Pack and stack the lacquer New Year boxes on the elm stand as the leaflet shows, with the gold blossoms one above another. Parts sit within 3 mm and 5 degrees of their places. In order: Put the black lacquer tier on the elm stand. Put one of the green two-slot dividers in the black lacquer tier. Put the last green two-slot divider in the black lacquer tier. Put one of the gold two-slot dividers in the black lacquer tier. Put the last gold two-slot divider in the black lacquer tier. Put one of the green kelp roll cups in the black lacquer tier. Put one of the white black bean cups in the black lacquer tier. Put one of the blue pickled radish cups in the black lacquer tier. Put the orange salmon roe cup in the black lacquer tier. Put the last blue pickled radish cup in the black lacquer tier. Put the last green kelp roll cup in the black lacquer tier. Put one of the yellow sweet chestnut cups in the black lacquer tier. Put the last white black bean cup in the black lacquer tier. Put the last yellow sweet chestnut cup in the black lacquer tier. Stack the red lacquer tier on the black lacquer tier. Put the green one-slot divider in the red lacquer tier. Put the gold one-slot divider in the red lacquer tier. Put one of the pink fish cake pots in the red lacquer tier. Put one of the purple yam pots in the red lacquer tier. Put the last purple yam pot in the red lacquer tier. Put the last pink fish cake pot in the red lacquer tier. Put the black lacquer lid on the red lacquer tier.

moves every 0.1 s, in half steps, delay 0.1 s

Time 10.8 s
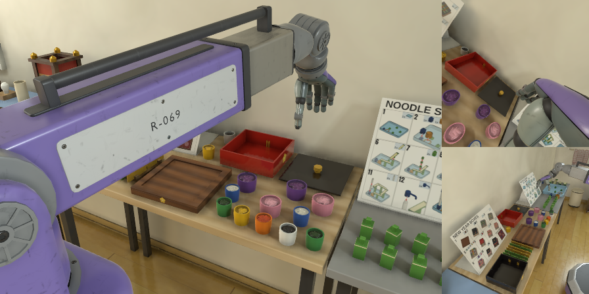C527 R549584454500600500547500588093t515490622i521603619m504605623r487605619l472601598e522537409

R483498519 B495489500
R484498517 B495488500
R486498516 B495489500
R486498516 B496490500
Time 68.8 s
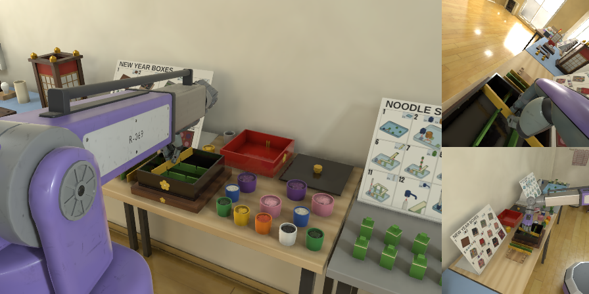C527 R462636494504600493407506535000t515541622i520556621m503552623r488549619l472551606e481579467

hold
hold
hold
R503498499500498504500
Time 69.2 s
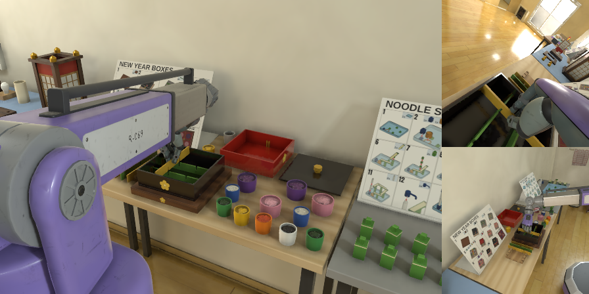C527 R462636493505600494404506527000t514540622i520555621m503552623r487549619l472551606e481579469

R503498497499494506500
R503500497
R503500499499498502500
R501502498
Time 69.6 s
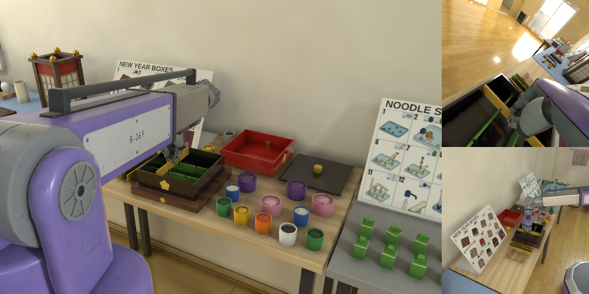C527 R462636493502600493403504524000t514540622i520555621m503552623r487549619l472551606e483580470

R501504498
R502504496
R502504496
hold
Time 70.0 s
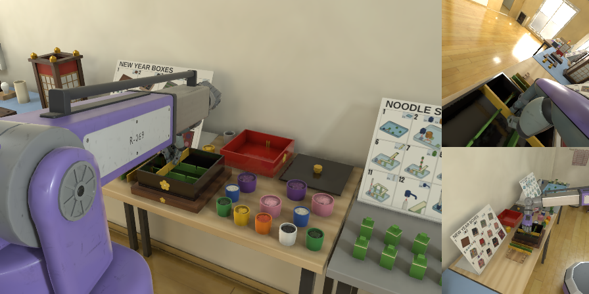C527 R462638493502600493403503524000t514540622i520555621m503552623r487549619l472551606e483581470

R501500498
hold
hold
R501504498503502499500
R501510498
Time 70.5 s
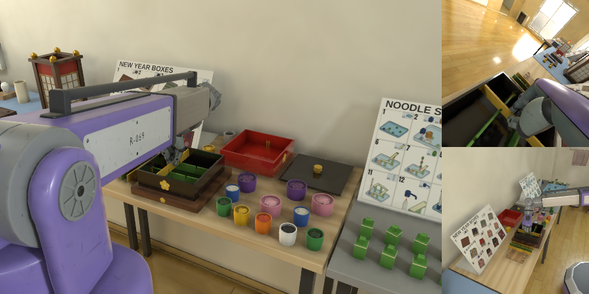C527 R462638493502600493403503524000t514540622i520555621m503552623r487549619l472551606e483582470

R502510496
R502506496
R501502498
R498500499t499521490m502491496
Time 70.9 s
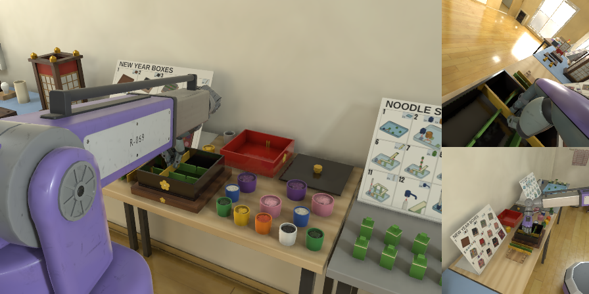C527 R462640493502600494403503525000t514540622i520555621m503552623r487549619l472551606e483584469

hold
R498500499
R501502498
R502506496m500492496
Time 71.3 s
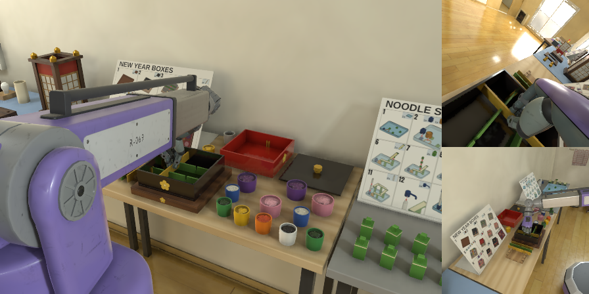C527 R462641494502600494403503525000t514540622i520555621m505552623r487550619l472551606e482584469

R502508496
R501508498
R501506498
R501504498
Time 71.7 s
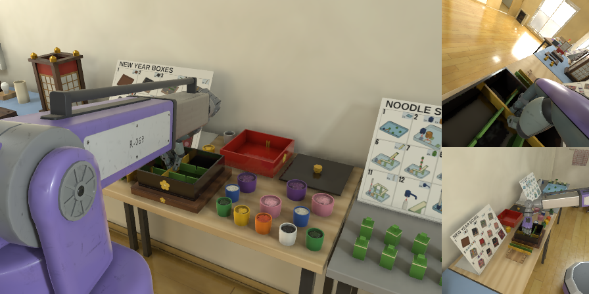C527 R462643493502600494403503525000t514540622i520555621m504552623r487549619l472551606e483586469

hold
hold
Rt499511496i500495498m500496498r500499500
Rt501500500i500501500m500500501r500501500
Rt500499500m500501500l500501500
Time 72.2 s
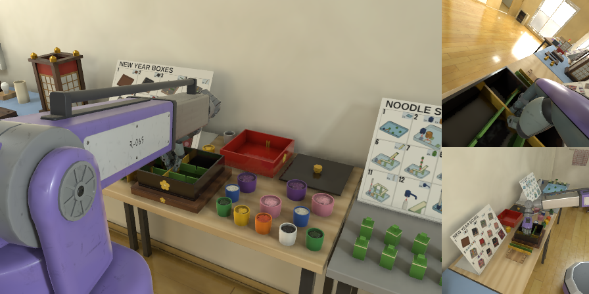C527 R462643493502600494403503525000t514540622i520555621m504552623r487550619l472551606e482586469

hold
Rt499500499i500501500m500501499r500501500l500502500
Rt500499499r500502500
Rt500496499i500505501m500505499r500506500l500505501
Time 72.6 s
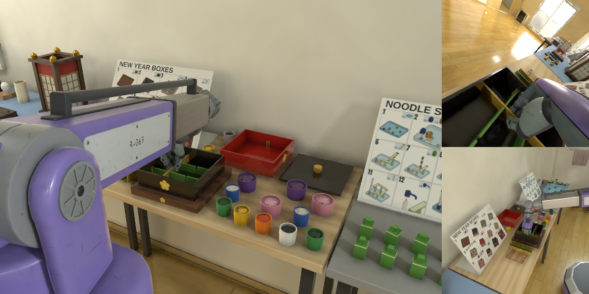C527 R462644493502600494403503525002t515538623i520556621m504554624r487550619l473552606e482587469

Rt500493500i500506502m500508500r500508500l499508501
Rt500496500l499508501
Ri500501500m500504500r500507500l499509501
R501490498l500507501
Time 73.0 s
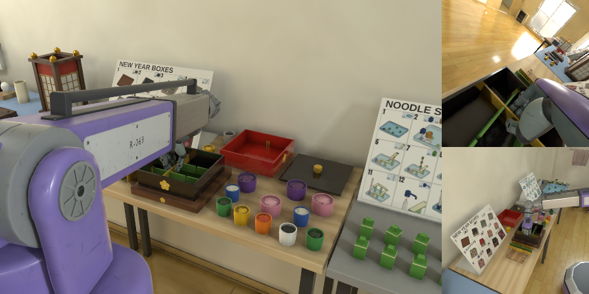C527 R462644493502600494403503525013t515533622i520562623m504560623r487557619l472557607e483586469

R501472498l501506501
R497452501500502500500l501503500
R492436503l500499500
R477436512502504501500
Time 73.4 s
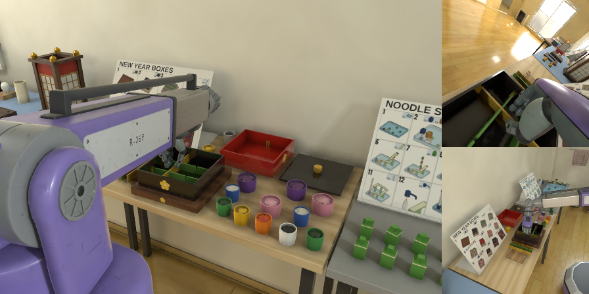C527 R462639494502600494403503525014t515533622i520562622m504562623r487563619l473566608e482582469

R459448523502506501500
R439470534502508501500
R420490545504510502500
R411508552506512501500
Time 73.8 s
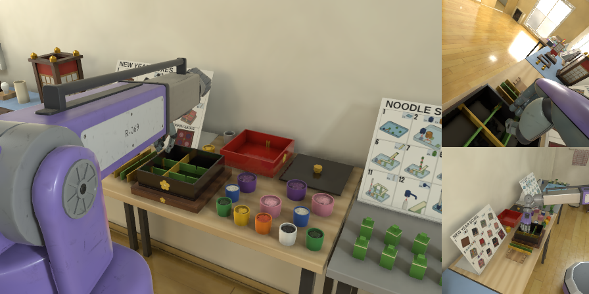C527 R455629497502600495404503528014t515533622i520562622m504562623r487563619l472564608e475573472

R409520551506512501500
R415530547505512502500
R421540543505510502500
R441544535505508502500
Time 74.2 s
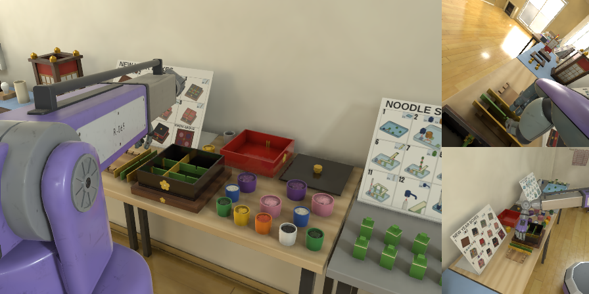C527 R435632509501600498407502537014t515533622i520562622m504562623r487563619l472564608e459577479

R465542519
R486530507
R496514500502502501500
R499504497
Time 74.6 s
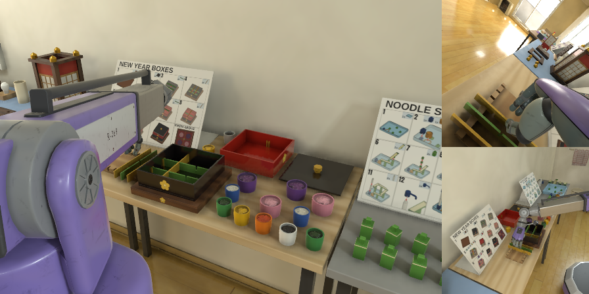C527 R426641515500600499409500540014t515533622i520562622m504562623r487563619l472564608e452585483

hold
hold
hold
R501512498t500501500i501501500r500499500
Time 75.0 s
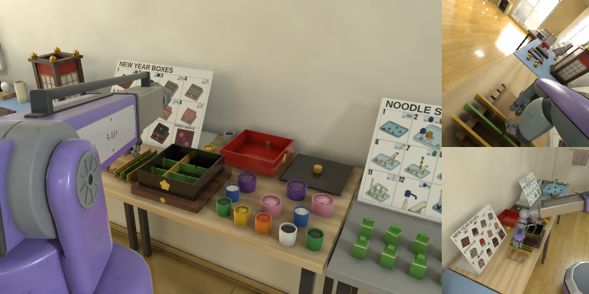C527 R426642515500600500409500541014t515533622i520562622m504562623r487563619l472564608e452586482

R501526498t501503500i500503501m500499500
R501532498t501509497i500499500m500497499
R501526498t500500501i500500501m500499500
R501516498t500498501i500498500m500501500
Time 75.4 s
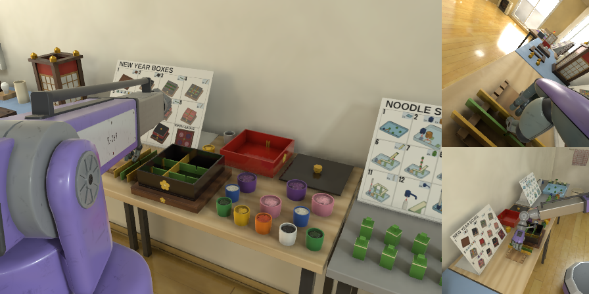C527 R426647515500600500409500541009t515538620i521563623m504560622r487562619l472564608e452590482

hold
Rm500501500
Rt500499500
Rt500502500i500498500m500499500r500499500l500498500
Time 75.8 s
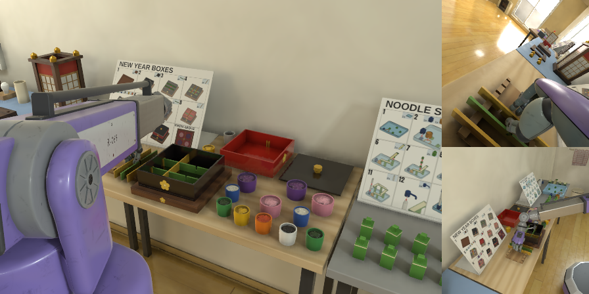C527 R426649515500600500409500541013t515534622i521562623m504562623r487562619l472564608e452592482

Rt500505500i500495499m500495500r500496500l500495500
Rl500495500
Rt500505500i500495499m500495500r500496500l500494500
Rt500504500i500496499m500495500r500496500l500494499
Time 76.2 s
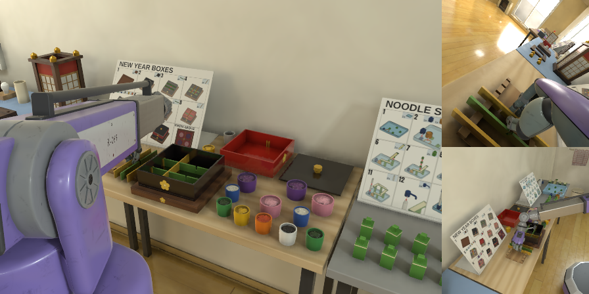C527 R426649515500600500409500541005t515538622i521558622m504558623r487559619l472560608e452592482

Rt500500499i500496499m500495500r500496500l500495499
Rt500502499i500499500m501500500r500495500l500496499
Rt501507497i500498499r500495500
Rt501513495i500497499m500500499
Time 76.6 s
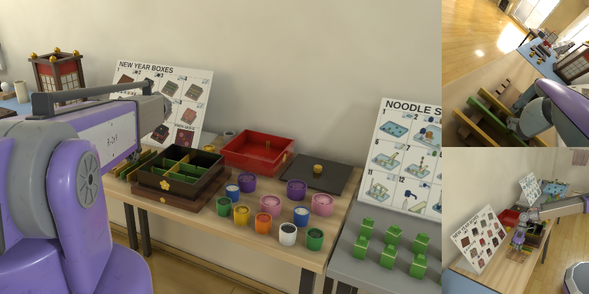C527 R426649515500600500409500541002t515538622i521555621m504555623r487553619l472553607e452592482

Rt501513495i500495498m500498498r500499500
Rr501497499
Rt501511496m500498499
R501494498t501510496
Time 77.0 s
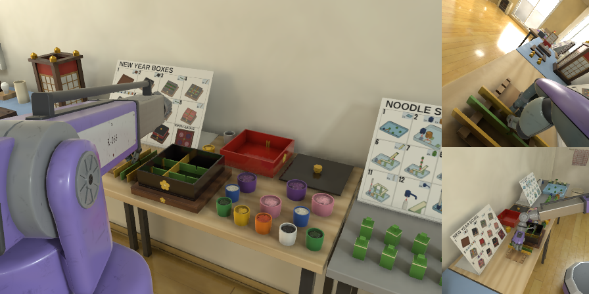C527 R426649515500600500409500541000t515540622i521556621m504555622r487553620l472553606e452592482

R501480498
R502460496
R507438494
R514424489
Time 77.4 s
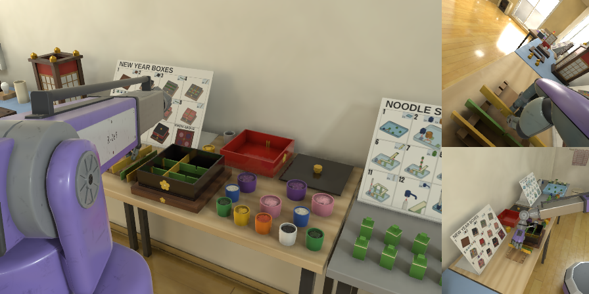C527 R426643515500600500409500541000t516540622i521556621m504555622r488552620l472553606e452588482

R531422481500502500500
R549430469
R572448458500504500500
R587466449500506500500
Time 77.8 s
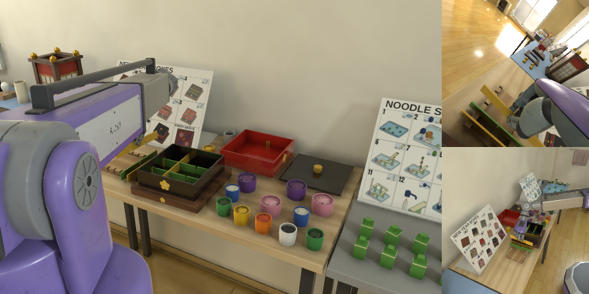C527 R434629510500600500409500542000t516540622i521556621m504555622r488551620l472553606e457575478

R593484445500506500500
R595492444498506499500
R595500444498506499500
R595504444498506499500
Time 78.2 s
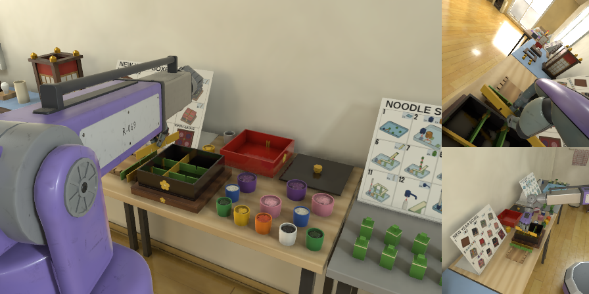C527 R453626500500600500412500547000t516540622i521556621m504554622r488551620l472553606e472571467

R591506444
R584508450500504500500
R566506462500504500500
R545502474
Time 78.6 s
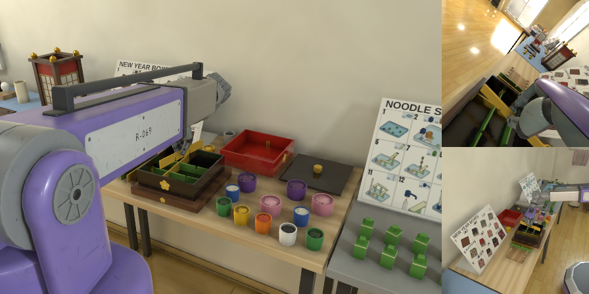C527 R469627490500600500413500549000t516540622i521556621m504554622r488551620l472553606e488573456

R524500485
Rt500510497r500497499
hold
R501498498
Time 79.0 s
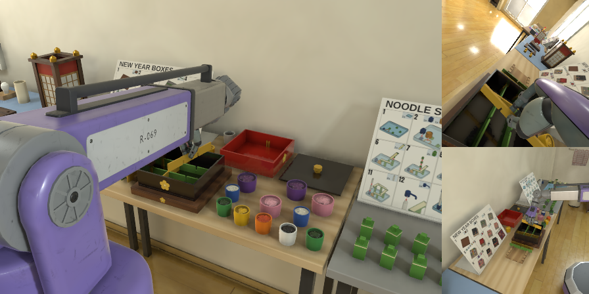C527 R475628487500600500413500550000t516540622i521556621m504554622r488551619l472553606e493573453

hold
hold
R498502499495502496500t500512495i499492498r501497499
R498508499493502492500t501519491i499488497m500496499r501496498
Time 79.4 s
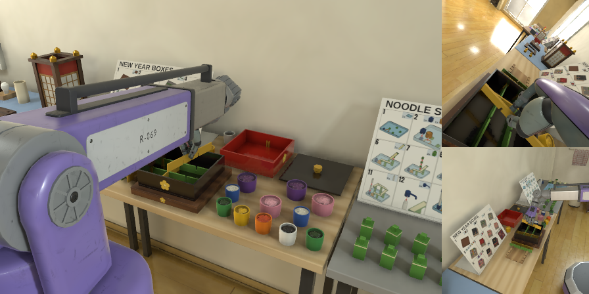C527 R476628487500600500413500550000t516541622i521556621m504554622r487550619l472553606e493573453

R500518500493500490500t501520490i499487495m500496498
R501524498496500494500t501521490i499486495m500495498l500499500
R501530498497500497500
R501530498498496499500r500498499
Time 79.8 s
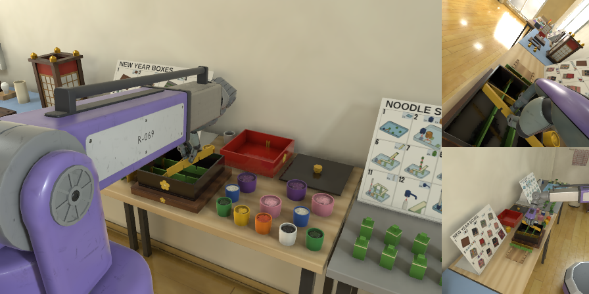C527 R475632487505600495414507550000t516541622i521556621m504553622r488549619l472553607e491575455

R501520498500484500500
R502506496502472501500
R502500496500466500500
R503498497500468500500
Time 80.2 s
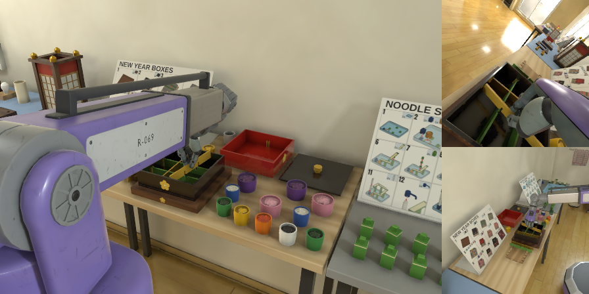C527 R476636487506600496408507538000t516541622i520556621m504553622r488550619l472552606e491579457

R503498499500480500500
R501498498
hold
hold
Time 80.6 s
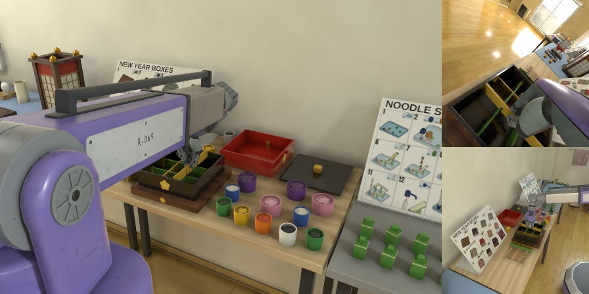C527 R476636487507600497404507527000t516541622i520556621m504553622r488549619l472552606e492579461

R501498498498496504500
R503498499494490508500
Rt500520490
hold
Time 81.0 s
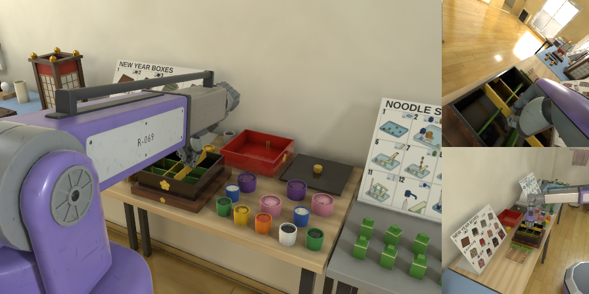C527 R476636487504600495403505524000t516541622i520556621m504553622r488549619l472552606e493580463

hold
R501500498499498502500
R501502498
R501504498
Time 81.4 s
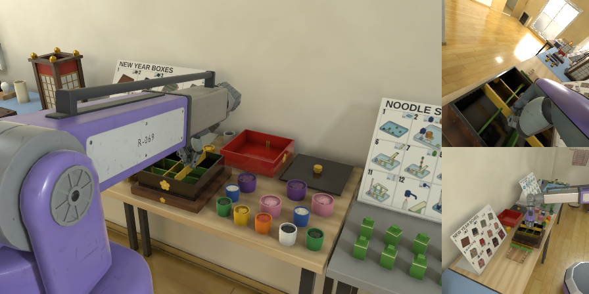C527 R476637487503600494402504522000t515541622i520556621m504553622r488550619l472552606e494580464

R501504498
R501504498
R501504498
hold
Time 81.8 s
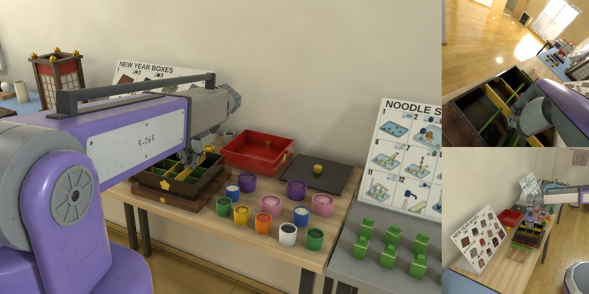C527 R476638487503600493402504521000t515541622i520556621m504553622r488550619l472552606e494581464

hold
hold
R502504496500502500500
R502510496
R502510496501502498500
